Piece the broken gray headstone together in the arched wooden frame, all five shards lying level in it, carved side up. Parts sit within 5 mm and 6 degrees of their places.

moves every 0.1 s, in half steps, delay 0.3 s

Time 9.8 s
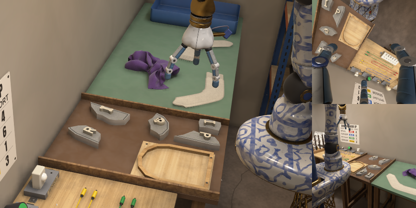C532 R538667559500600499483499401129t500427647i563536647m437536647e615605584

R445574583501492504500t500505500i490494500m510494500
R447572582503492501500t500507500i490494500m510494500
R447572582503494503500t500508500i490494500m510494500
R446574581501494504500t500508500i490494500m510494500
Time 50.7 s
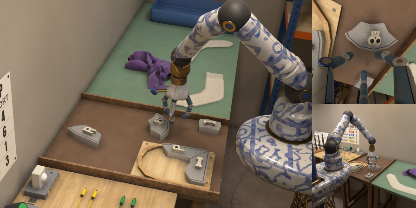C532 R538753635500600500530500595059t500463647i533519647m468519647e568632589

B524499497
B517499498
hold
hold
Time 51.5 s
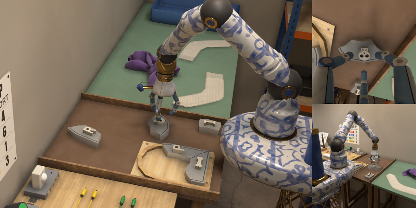C532 R526753639500600500531500595059t500463647i533519647m468519647e556632592

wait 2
R500502500m501500500
R501510502t500505500i496497500m505497500
R501518502
R503528501t500505500i496497500m505497500
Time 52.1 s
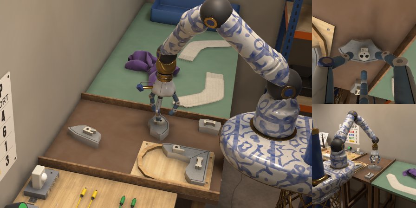C532 R526753639500600500531500595059t500463647i533519647m468519647e556632592

R502534499t500505500i496498500m505497500
R500528500t500505500i496498500m505497500
R500518500t500505500i496498500m505497500
Rt500505500i496498500m505497500
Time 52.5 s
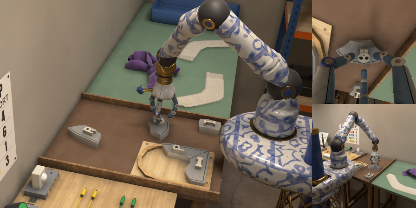C532 R526758640500600500531500595048t500468646i529516646m473516647e553636594

Rt500505500i496498500m505497500
Rt500505500i496498500m505497500
R500500500t500501500i499499500m502499499
Rt500503498i495497498m506497497
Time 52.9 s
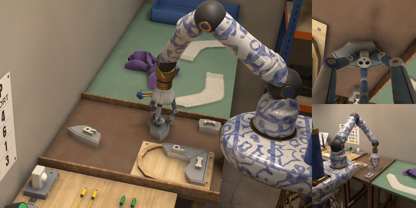C532 R526762640500600500531500595037t500474647i525514646m478512647e552637595

Rt500507497i491494496m510494495
Rt500509496i488493495m512493494
Rm511494495
Ri489494496
hold
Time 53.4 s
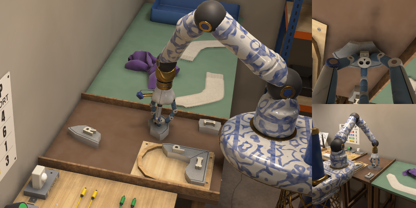C532 R526762640500600500531500595033t500476646i523513646m480511646e552637595

R500494500
R500486500
R500472500
R500458500
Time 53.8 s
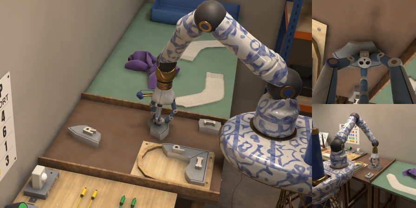C532 R526761640500600500531500595032t500476646i523513646m481511646e552637595

R500454500
R500460500
R500478500
hold
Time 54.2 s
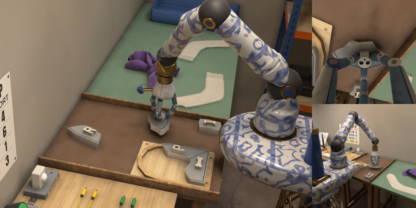C532 R526753640500600500531500595032t500476646i523513646m481511646e556632593

hold
R498490494500492500500
R498478486500480500500
R495478472500458500500
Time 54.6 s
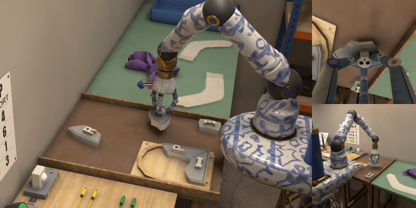C532 R526751640500600500531500595032t500476646i523513646m481511646e557631592

R492482456500436500500
R491490446497424499500
R490496444497420499500
R490500444498418501500
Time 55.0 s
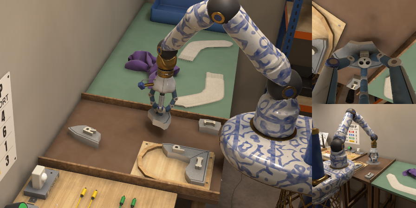C532 R525746634500600500500500600032t500476646i523513646m481511646e562626590

R490500442498418501500
R492498442497418499500
R492498442497420499500e511492488
R490500444498420501500
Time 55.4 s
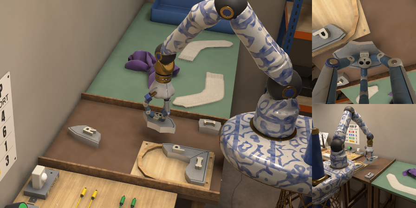C532 R523746621500600500442500581032t500476646i523513646m481511646e566623589

R490500444498418501500
R490500444498418501500
R490500442498420501500
R492498442498420501500
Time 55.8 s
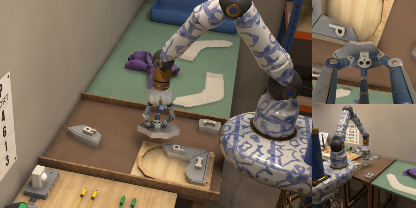C532 R521746608501600500405501532032t500476646i523513646m481511646e568621587

R492498444498418501500
R490500444497418499500
R490502444497422499500
R493512454498436501500
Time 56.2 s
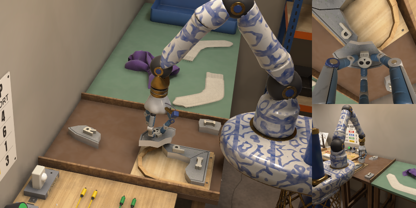C532 R519746596500600500405500470032t500476646i523513646m481511646e569620587

R495524466498454501500
R498528482498474501500
R500524494
R502514499
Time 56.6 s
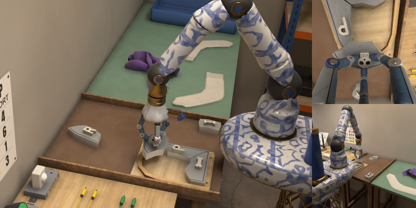C532 R517749586501600500430500428032t500476646i523513646m481511646e566622586

hold
hold
R500500500500500500500
Ri489493495m509494496
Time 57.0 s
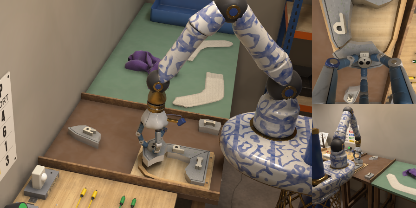C532 R518752585501600499433500426032t500476646i523513646m481511646e564624586

hold
R501498502
hold
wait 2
R498502501501500502500
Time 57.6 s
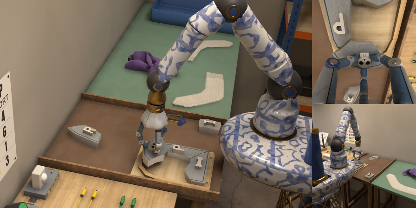C532 R518752585501600499433500426032t500476646i523513646m481511646e564624586

R499506503501498504500
R501508502
R503508501
R503508501
R502510499
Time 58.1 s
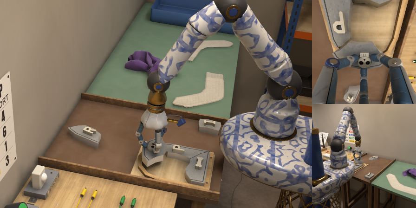C532 R517753585499600500434499425032t500476646i523513646m481511646e564624586

R504510499
R506510498
R504512501
R500514500
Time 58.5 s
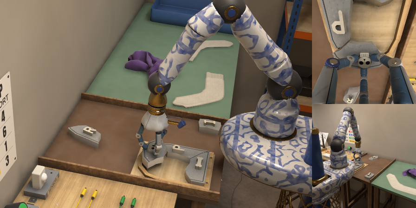C532 R518755585499600500434499425032t500476646i523513646m481511646e563625586

R499514503
R499510503
R497506503500502500500
R497504503
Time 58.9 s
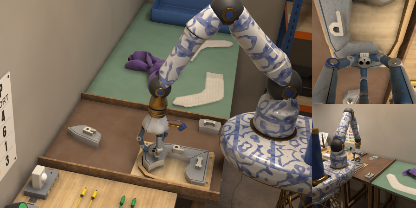C532 R518758585499600500434499425032t500476646i523513646m481511646e561627586

hold
Rm510496496
hold
hold
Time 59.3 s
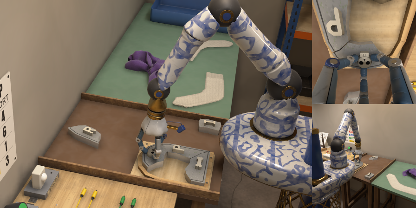C532 R518760586499600500433499426032t500476646i523513646m481511646e560628586

hold
R500502500501498502500t500504499i494496498m505497498
R499502498t500499500i499500500m500499500
Ri501500500m499500500
Rt500499500i501501500m499501500
Rt500498500i502501500m498502500
